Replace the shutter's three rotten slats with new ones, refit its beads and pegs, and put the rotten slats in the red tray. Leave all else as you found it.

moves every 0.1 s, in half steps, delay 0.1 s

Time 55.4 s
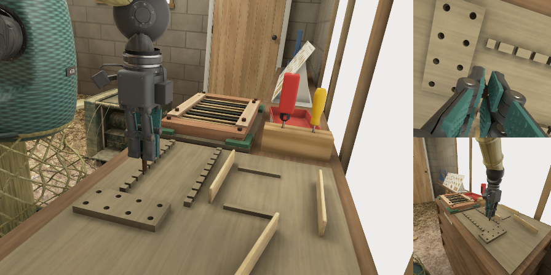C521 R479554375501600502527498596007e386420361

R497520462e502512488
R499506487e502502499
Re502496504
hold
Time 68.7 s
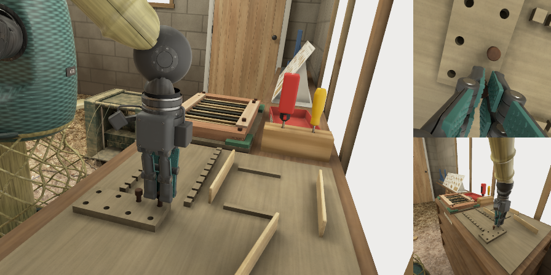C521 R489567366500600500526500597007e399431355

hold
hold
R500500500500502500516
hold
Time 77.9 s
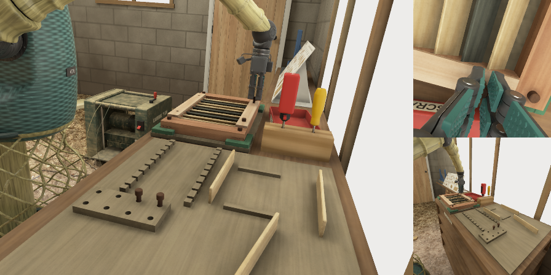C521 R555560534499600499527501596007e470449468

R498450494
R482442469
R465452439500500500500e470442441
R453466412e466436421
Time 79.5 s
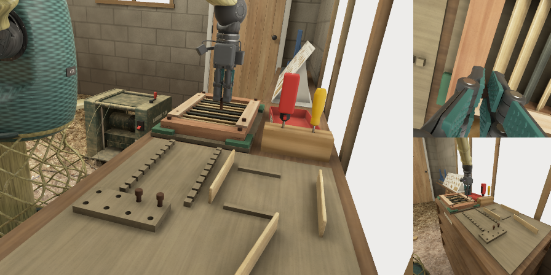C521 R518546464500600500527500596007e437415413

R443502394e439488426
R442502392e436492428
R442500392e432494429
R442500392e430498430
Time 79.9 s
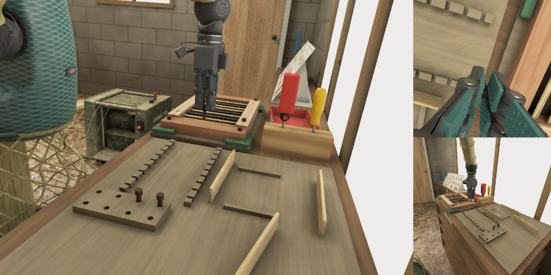C521 R505547440500600501527499596007e423413396

R442502392e427502432
R443502394e426506434
R442502392e422508436
R442502392e421510438
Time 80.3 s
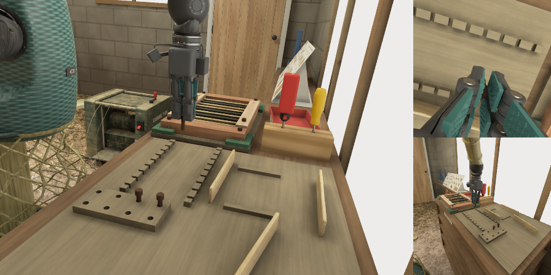C521 R493547417500600501527499596007e407414379

R444504391e422512442
R444508391e425516448
R445514393e425518452
R447522399e450496489
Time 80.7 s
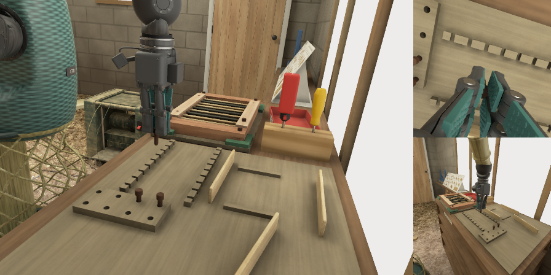C521 R480548394500600501527499596007e389417365

R450528406e485464537
R464538428e509470535
R476544456
R489530474
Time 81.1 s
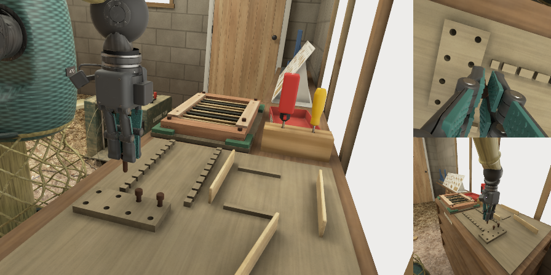C521 R470555375500600501527499596007e383415366

R497512488
hold
hold
hold
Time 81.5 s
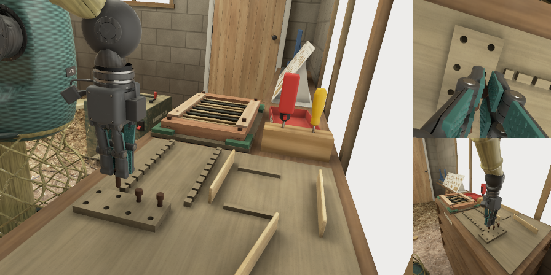C521 R468559371499600500527500596007e385416366

R499500498
R499500498
R500500500
hold
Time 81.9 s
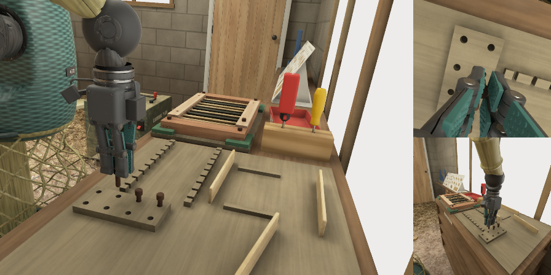C521 R468559371499600500527500596007e384416366

hold
hold
hold
R499516503
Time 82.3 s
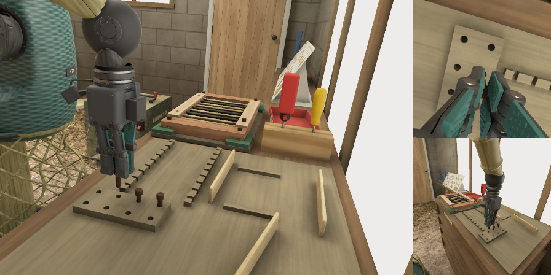C521 R468559371499600500527500596007e385416366

R498530501
R500532500
R500524500
R499520503
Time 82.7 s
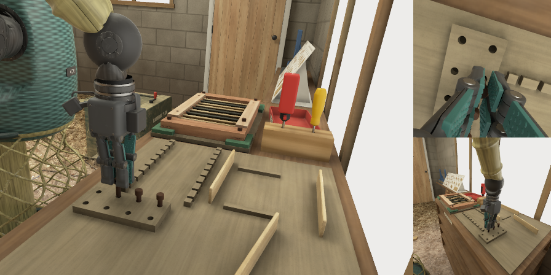C521 R468565371499600500527500596007e388417365

R499518503
R500510500e504506494
R500502500
hold
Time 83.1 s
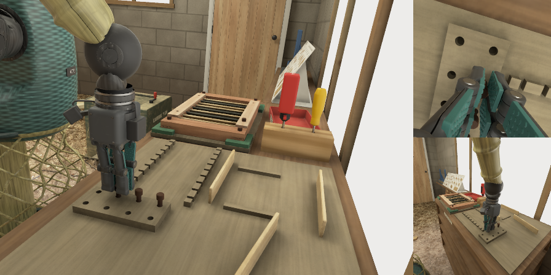C521 R468568371499600500527500596007e391418365

hold
R500500500500500500516
R498500501
hold
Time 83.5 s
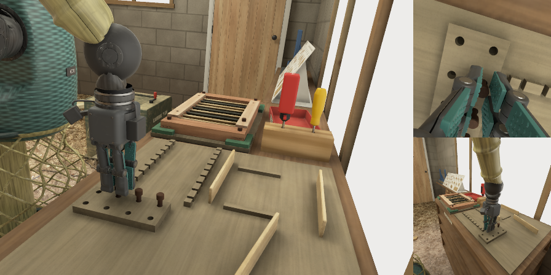C521 R468568371500600500527500596021e391419364

hold
R501498502
hold
hold
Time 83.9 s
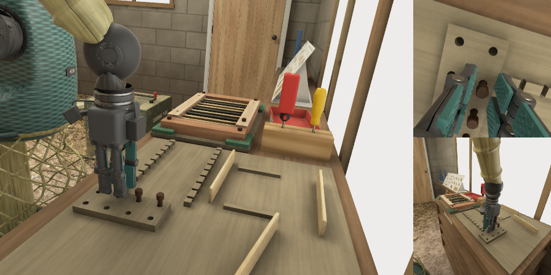C521 R468568371500600500527500596024e391418364

hold
hold
hold
R500498504
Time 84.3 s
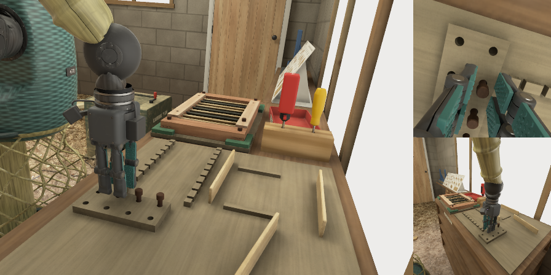C521 R468568371500600500527500596024e391418364

hold
hold
R500500500
hold
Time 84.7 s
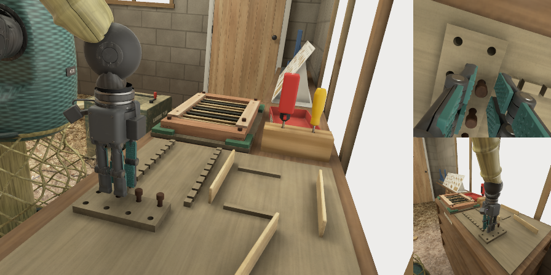C521 R468567372500600500527500596024e391418365

hold
hold
hold
hold
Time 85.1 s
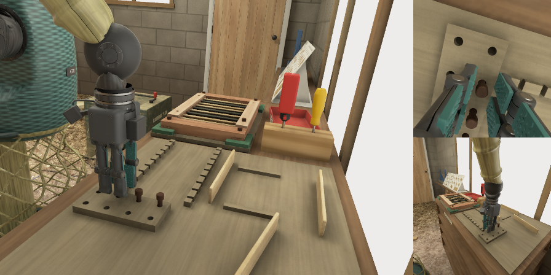C521 R468567371500600500527500596024e391418365

hold
R501482502
R502464506500500500506
R519450529
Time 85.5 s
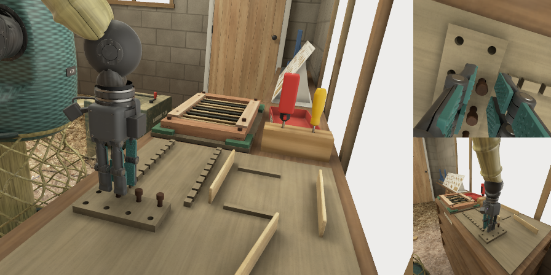C521 R468565372500600500527500596024e390418365

R538446558e509478531
R557456582e535480541
R566470598e559484546
R571482602e572488551
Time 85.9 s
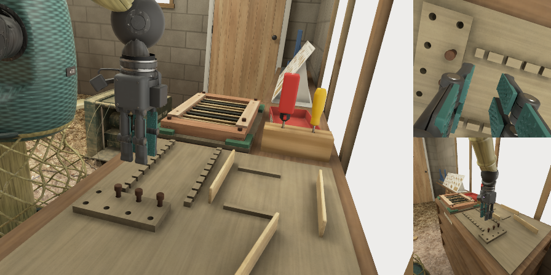C521 R478555385500600500527500596030e392413372

R571488604e573492553
R571490604e574498555
R573488603e570500557
R572490604e569502559
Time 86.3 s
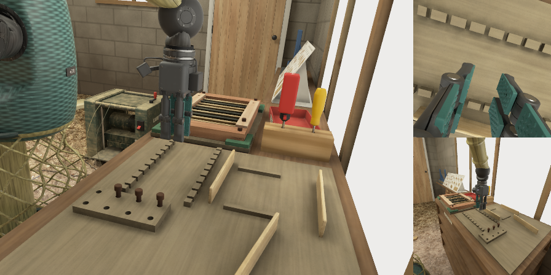C521 R493552407499600499527501596030e408411384

R572490604e568504560
R573490603e566508561
R574490605e567510563
R572492606e563514564
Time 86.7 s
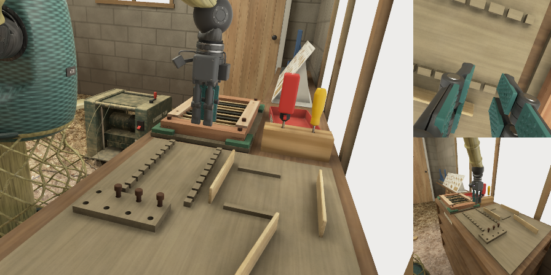C521 R509550430499600499527501596030e423412399

R571492604e561516565
R573492601e559520566
R573492601e557522567
R573498601e557528567
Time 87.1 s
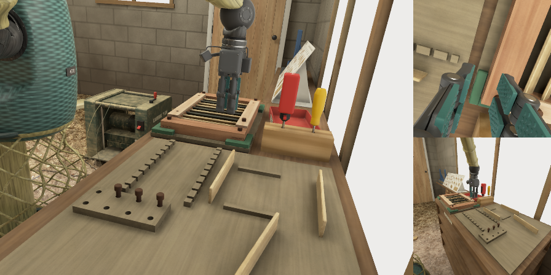C521 R526548455499600499527501596030e440416417

R568504595e555530566
R555518576e550532555
R540528557e542530541
R521520528e522518521
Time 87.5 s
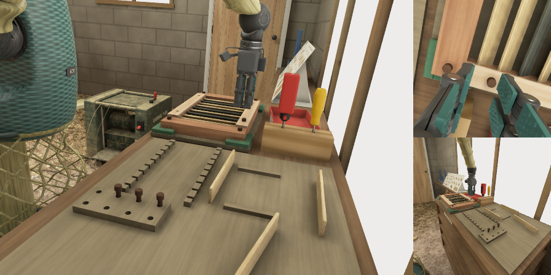C521 R537551472499600499527501596030e449421428

R506508508e507506506
Re498500496
hold
hold
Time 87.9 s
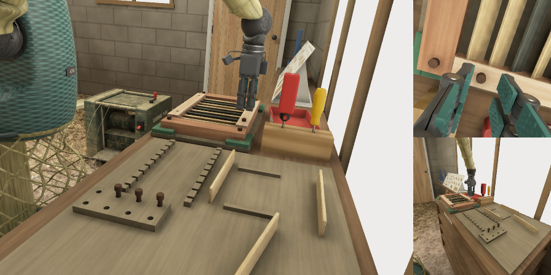C521 R539553474500600500527500596030e452424431

hold
R501498497
hold
hold
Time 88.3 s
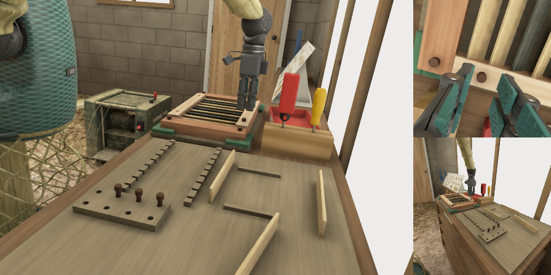C521 R539553474500600500527500596030e452424431

hold
hold
R498526501500500500494
R498550501
R500552500
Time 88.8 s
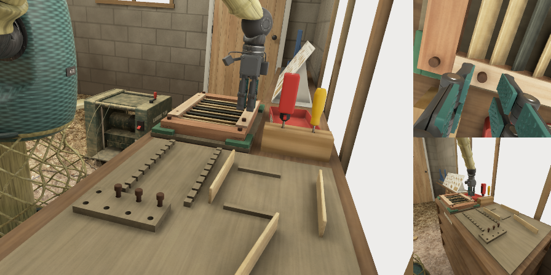C521 R539555474500600500527500596029e453425431

R500536500
R498516501499500498500
hold
hold
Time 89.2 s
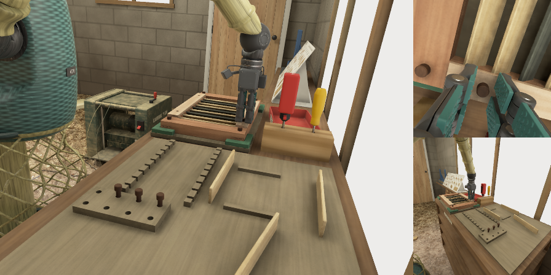C521 R539563474500600500527500596024e456428432

R498500501500500500476
hold
R500500500
hold
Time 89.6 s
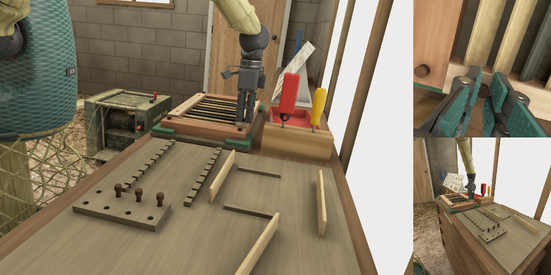C521 R539563474500600500527500596008e456428433

hold
hold
R500498500500546500500e495490528
R500494500500592500500
R501492502498610501500
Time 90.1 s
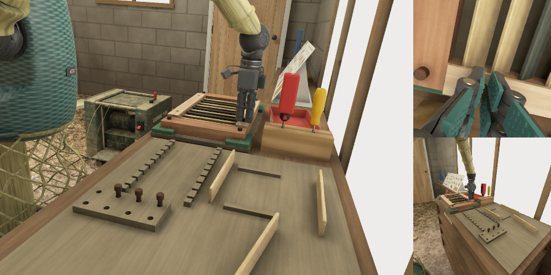C521 R539563474500600500539500592008e456427435

R501490502498610501500e484480583
R500490500500610500500e484484579
R500492500500612500500e483488582
R500492500498612501500e485494585
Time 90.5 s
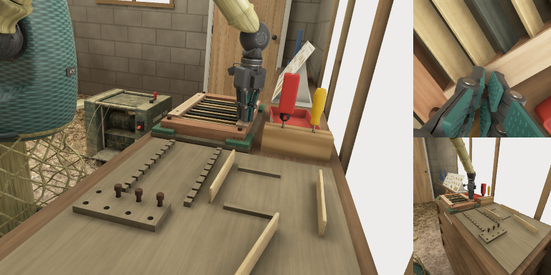C521 R539562474500600500594500533007e453423452

R501494502498608501500e486498587
R500494500497602499500
R500494500499596498500e486504569
R500494500499540498500e495500513
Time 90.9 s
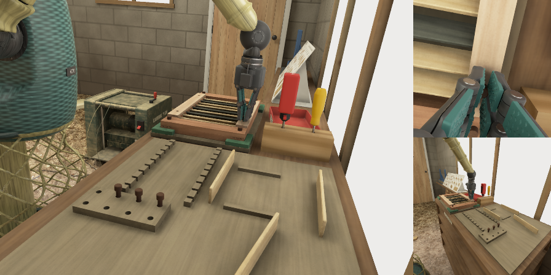C521 R539561474499600500588500453007e450423471

R500496500500456500500
R501496497500404500500
R499496498502390499500e512494407
R500494500502388499500
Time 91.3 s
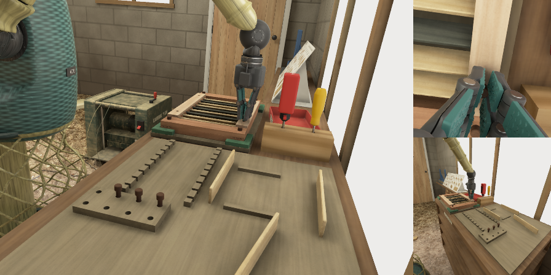C521 R539561474500600499594500467007e450422466

R500494500500388500500
R500498500500388500500e513510409
R500500500500388500500
R499500498502388499500
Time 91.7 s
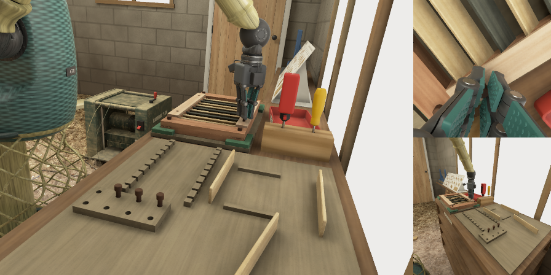C521 R539560474500600499587500549007e453423447

R499498498500390500500
R500498500500420500500e510520439
R500498500500464500500
hold
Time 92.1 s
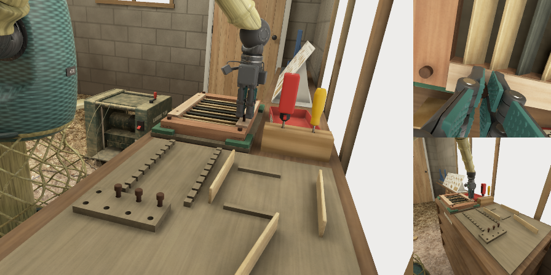C521 R539560474500600500530500595007e455427431

hold
R500474500
R496450495
R475440472
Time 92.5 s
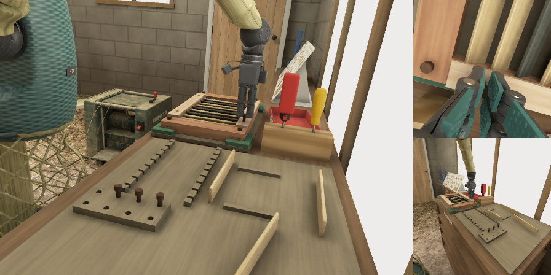C521 R539558474500600500526500596007e454427429

R451450443e445460450
R434468418e437462429
R424486405e435466426
R420498402e434470428
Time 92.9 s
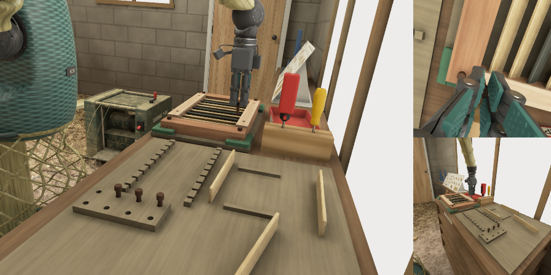C521 R530548462501600500527500596007e443418419

R417502401e433474431
R417506399e431480432
R417508399e431484432
R418508401e430486434
